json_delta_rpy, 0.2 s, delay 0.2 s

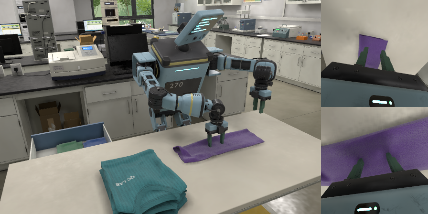R 541 -25 819, 1 2 -100, 1 100 2, 66. L 549 235 968, 0 0 -100, 100 0 0, 36. Base. Camera 1538 -740 1516, -86 35 -37, 38 92 -3

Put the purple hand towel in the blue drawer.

{"right": {"grip": 0.52}}
